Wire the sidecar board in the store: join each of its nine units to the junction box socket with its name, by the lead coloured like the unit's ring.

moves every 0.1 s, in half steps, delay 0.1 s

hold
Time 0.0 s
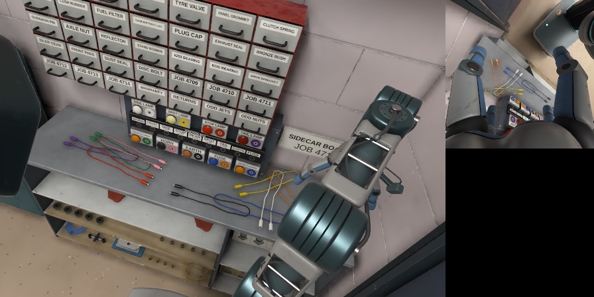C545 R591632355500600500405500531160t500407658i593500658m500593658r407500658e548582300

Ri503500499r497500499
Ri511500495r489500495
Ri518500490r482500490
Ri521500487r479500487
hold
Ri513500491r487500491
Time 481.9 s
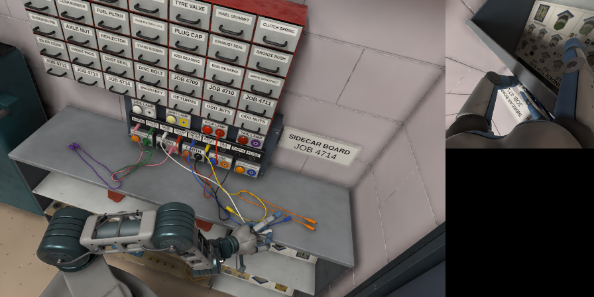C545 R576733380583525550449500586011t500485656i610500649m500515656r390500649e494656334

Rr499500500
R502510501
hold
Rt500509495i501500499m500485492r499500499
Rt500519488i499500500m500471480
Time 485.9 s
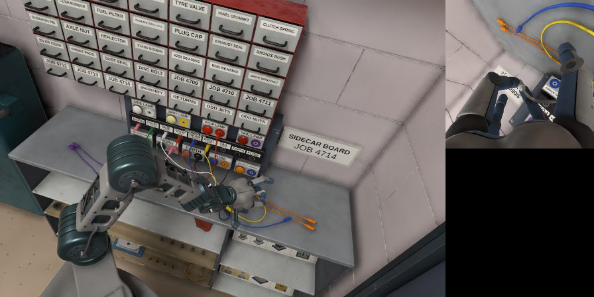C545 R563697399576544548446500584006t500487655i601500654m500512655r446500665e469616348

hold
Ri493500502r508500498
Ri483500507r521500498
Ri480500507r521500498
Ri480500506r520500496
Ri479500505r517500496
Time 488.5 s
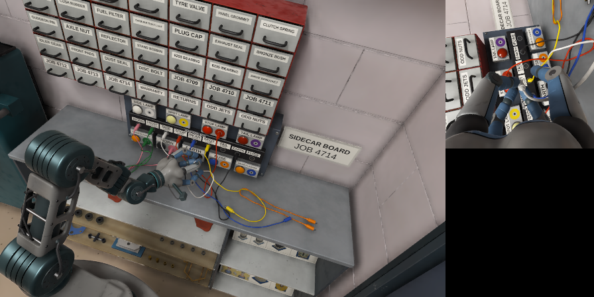C545 R496687421567516572438565544006t500487655i543500663m500512655r480500657e430617347

R387482551484486467500
R388484556486494468500e423540513
R390486564488502470500
R389488569491508471500
R398492572491512473500
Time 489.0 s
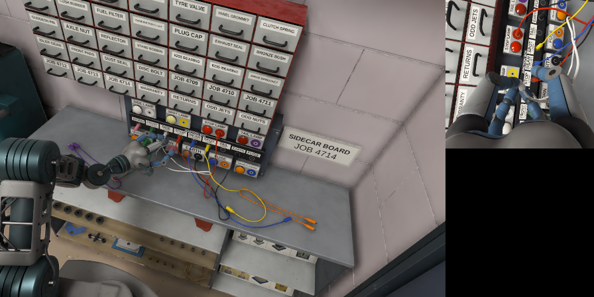C545 R469683435567508574455584532006t500487655i543500663m500512655r480500657e414625351

R410492568494514475500
R428494559495512481500
R445496553496510484500
R469496549498506490500
R485498549499504494500
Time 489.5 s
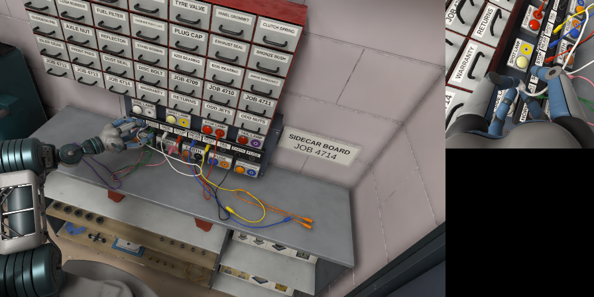C545 R448681452575498566476592531006t500487655i543500663m500512655r480500657e396641365

R501498547
R509500545e510520524
R511498536502498500500
R508498525
R503500514
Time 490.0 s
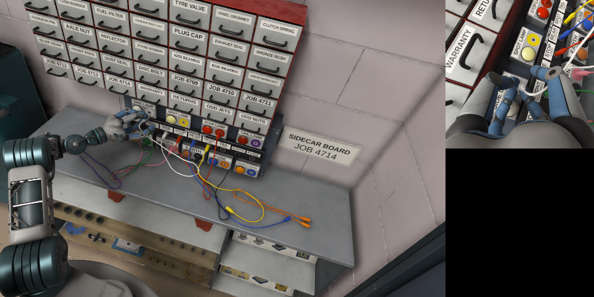C545 R449681463576497565477592531005t500487655i543500663m500512655r480500657e398646372

hold
hold
hold
hold
R500500500496494501500
R500500500492488502500
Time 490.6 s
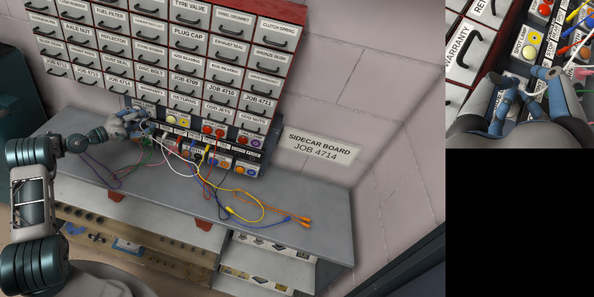C545 R449681463575497566477592531005t500487655i543500663m500512655r480500657e398646372

R500496498490482502500
R500498498487476505500
R500498498487474505500
R501498498487474505500
R500498498487474505500
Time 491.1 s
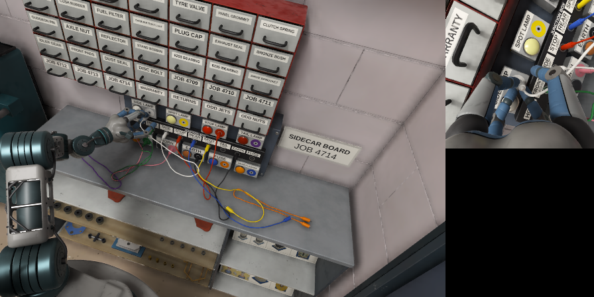C545 R449681463559508580469594514005t500487655i543500663m500512655r480500657e405631364

R501498498487478505500
R500498500490484502500
R500498500494490501500
R500498500497494503500
hold
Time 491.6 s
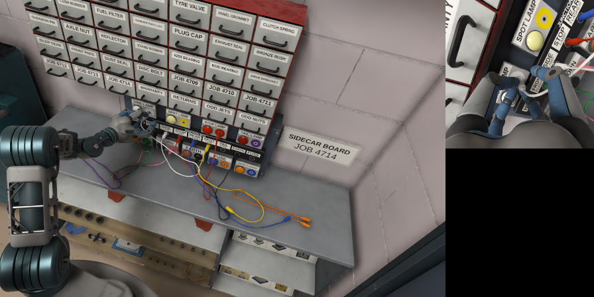C545 R448680463548515587466594503005t500487655i543500663m500512655r480500657e411623359

hold
hold
R503502505500500498500
R507502511
R508502515
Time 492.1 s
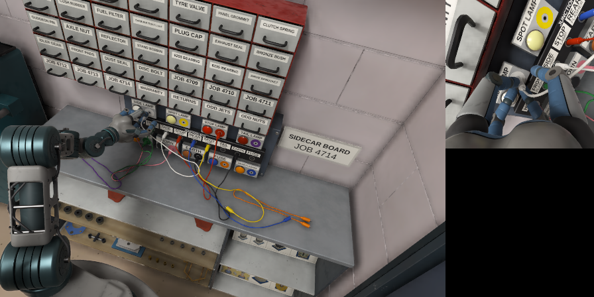C545 R449681464547515587466594502005t500487655i543500663m500512655r480500657e412623360

R505500513
R503498512
R503498514
R505500511
hold
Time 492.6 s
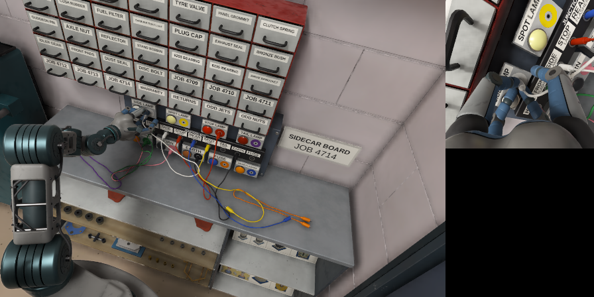C545 R449680467547515587466594502005t500487655i543500663m500512655r480500657e413623361

hold
Ri499500498r508500500
Ri486500499r517500492
Ri480500495r517500491
Ri480500495r517500490
Ri481500494r516500491
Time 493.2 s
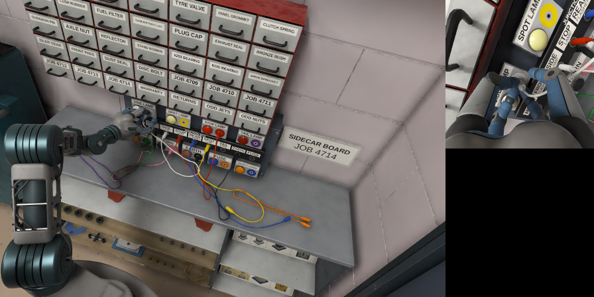C545 R450680467547515587466594502005t500487655i534500662m500512655r489500655e413623361

Ri482500492m500472480r517500489
Ri482500492r515500490
Ri482500491
hold
hold
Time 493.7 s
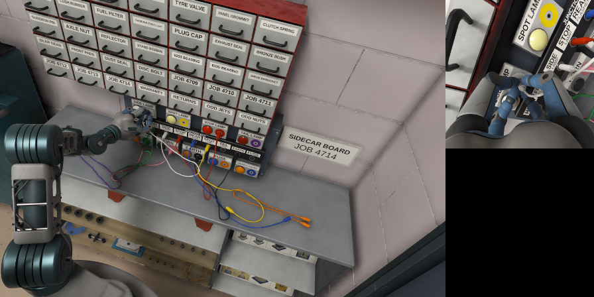C545 R450680467547515587466594502006t500487655i518500657m500512655r490500654e413623361

R505502511m500480487
R506502515
R507502519
R506502517m500479487
R506502517
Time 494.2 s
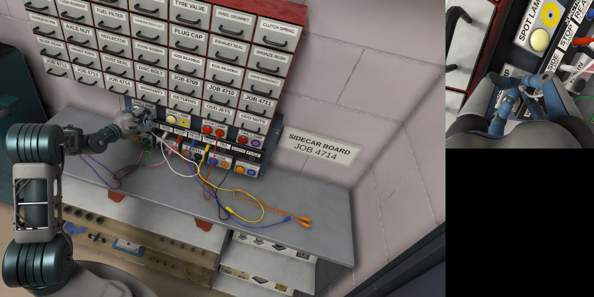C545 R450680468548515587466594502006t500488655i518500657m500513655r491500654e413624362

hold
hold
R503502512
R501504506
R500504502
R499502496
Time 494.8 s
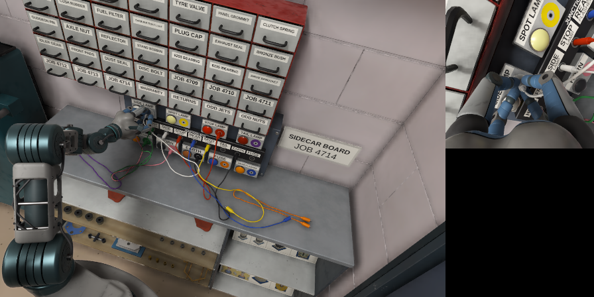C545 R450680468547515587466594502006t500488655i518500657m500513655r491500653e413624362

hold
hold
R501502498t500508494i505500500m500498497r495500499
Rt500488497i508500499m500508499r492500500
Rt500489497r492500500
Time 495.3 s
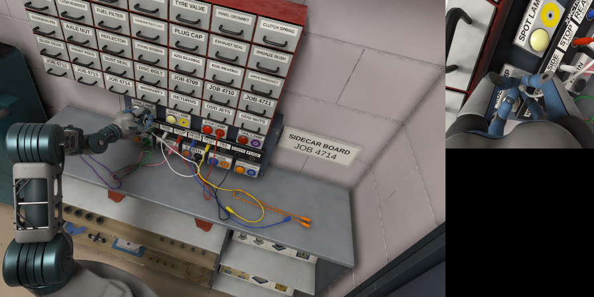C545 R450680468547515587466594502008t500488654i519500657m500515655r489500653e413623362

Rt500489497i506500500m500508499r492500499
Rt500491502i500500501m500510500r490500502
Rt500496504i498500501m500507502r494500503
R500500500t500498506i497500501m500504503r498500503
Rm500501503r501500503
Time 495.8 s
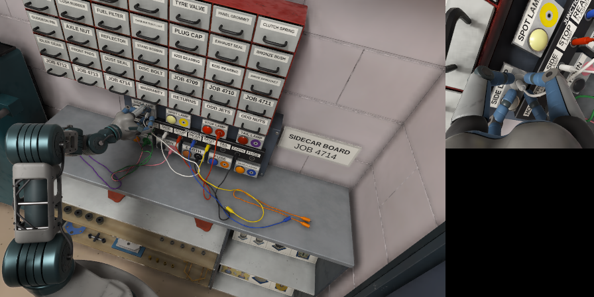C545 R450680467547515587466594502034t500473655i524500657m500527655r478500655e413623362

Ri498500500r504500502
Ri499500500r505500501
Rr503500502
Rr499500502
R500500498r493500503
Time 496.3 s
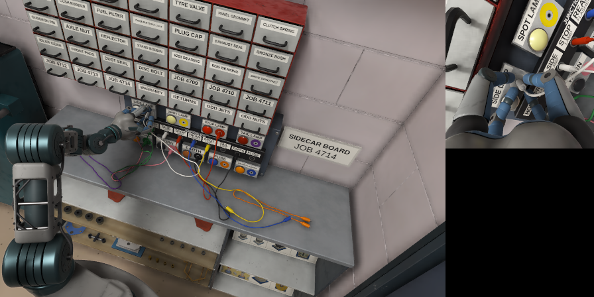C545 R450680467547515587466594502034t500474657i522500658m500527657r483500657e413623362

R496500484r488500502
R489500466r490500500
R482498436
R477500413r502500499e476486438
R473500398r504500500e472488429
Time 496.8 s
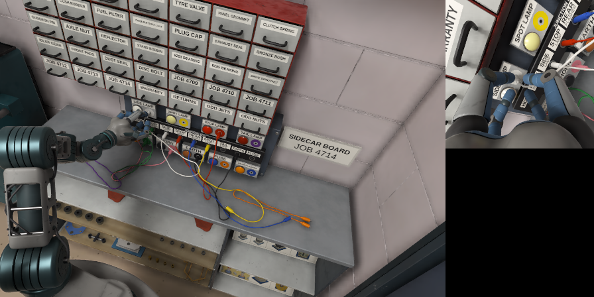C545 R446681455547515587466594502034t500474657i522500658m500527657r473500658e410621353

R474500393500502502500r505500500e474486426
R490504400501506512500e484480436
R513506410502512526500e501470444
R550512434503520545500
R578514456505526561500
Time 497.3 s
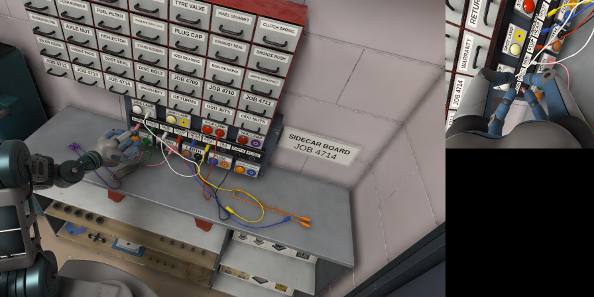C545 R445682432549521585454588505034t500474657i522500658m500527657r478500658e407616339

R591516467505528569500
R591516469505526569500e549474439
R591516467505526569500
R591512467505526569500
R591514469504530567500
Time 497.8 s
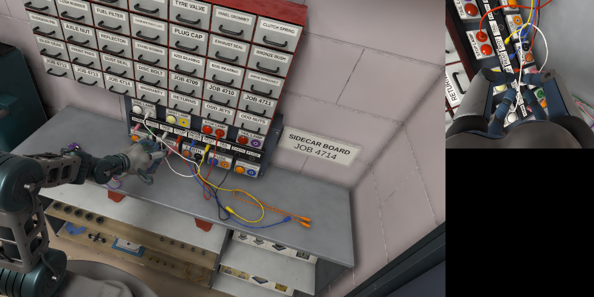C545 R470687422548548574414545526034t500474657i522500658m500527657r478500658e420608325

R591514469504534565500
R591516469501542562500
R594516471497546556500
R591518469496550552500
R591518469496552550500
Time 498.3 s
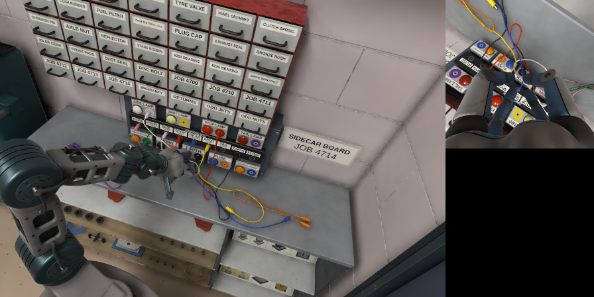C545 R494692413539572558420495559034t500474657i522500658m500527657r478500658e427607329

R591518469494554551500
R594518471494554551500
R590522472495554548500
R586526475493556545500
R577532479489560540500e590524548
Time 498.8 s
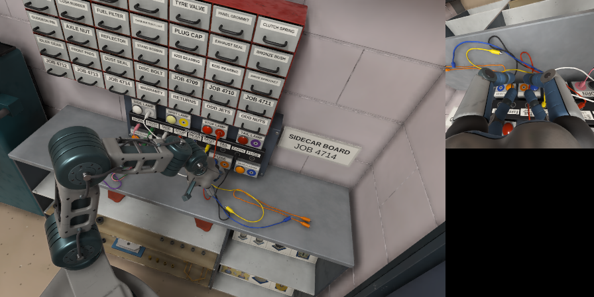C545 R518697405525589537468472590034t500474657i522500658m500527657r478500658e446608342

R572540482488564534500e586532549
R565544486484564529500
R561546489482564527500
R555546490483560523500
R550540492484554520500
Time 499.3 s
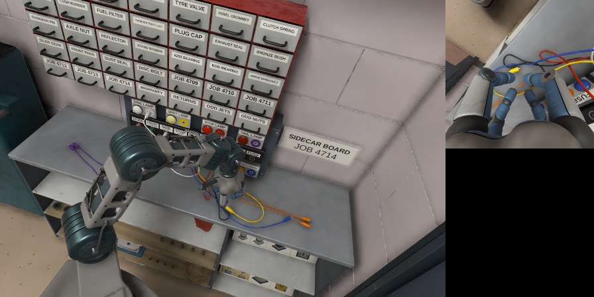C545 R536709400511599512531485594034t500474657i522500658m500527657r478500658e470616356

R537532493487542515500
R532526494491532513500
R519516495494522508500
R514510497497514505500
R506506501499508502500
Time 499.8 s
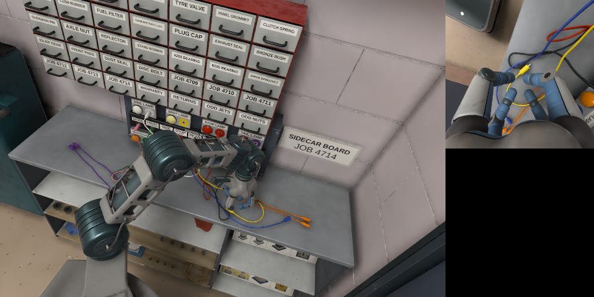C545 R544716399501600500560499580034t500474657i522500658m500527657r478500658e486624363

R502502500
hold
hold
R505514497t500505500i575500498m500496500r425500498
R511530493i602500480r398500480
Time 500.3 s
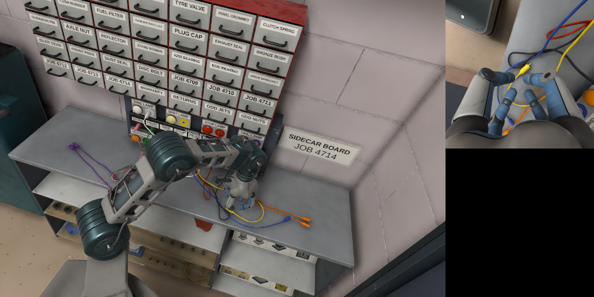C545 R545716399500600500562500578034t500474657i523500658m500527657r477500658e487625364

R514540490t500505500m500496500
R514542490t500504500m500496500
R510538491m500496500
R505532495t500506497i503500497m500491496r496500497
R500526500t500501500i502500499m500498500r498500499
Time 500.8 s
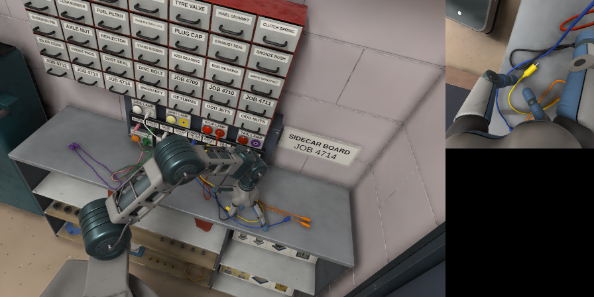C545 R548727396500600500562500578020t500481657i623500639m500521657r377500639e492628365

R497524503t500505498i498500502m500492497r502500502
R492514508t500509496i496500504m500487494r507500506
R486506512t500498501i501500499m500503501r499500499
R483500514i502500498m500506503
R483500514
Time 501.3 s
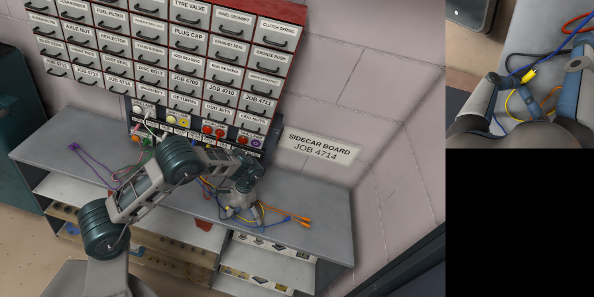C545 R546731398500600500562500578007t500486655i622500640m500512654r379500641e492630366

R483500514
R482500513
R489504507e490506502
R497510503502502500500
hold
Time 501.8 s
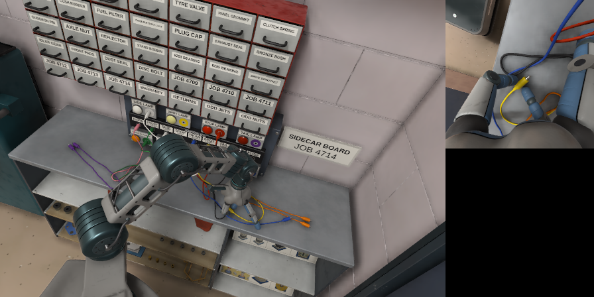C545 R542731401500600500563499578018t500482657i624500638m500519657r376500638e489630367

R500508502500500500500
Rt500499501
hold
Rt500503501m500496501
Rt500504501
Rt500504500m500496500
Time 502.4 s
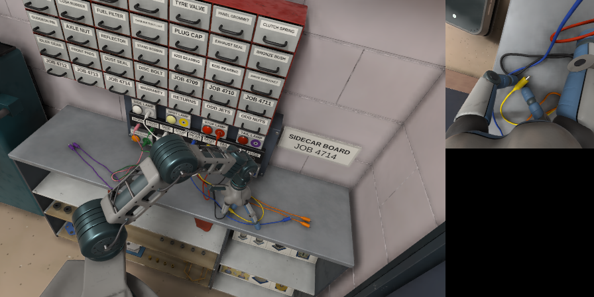C545 R542731401500600500563500578017t500482657i624500638m500518657r376500638e489630367

Rt500505500m500495500
Rt500501500m500499500
Rt500505498i498500502m500492497r502500502
Rt500510495i495500505m500485492r507500506
Rt500513493i493500506m500480489
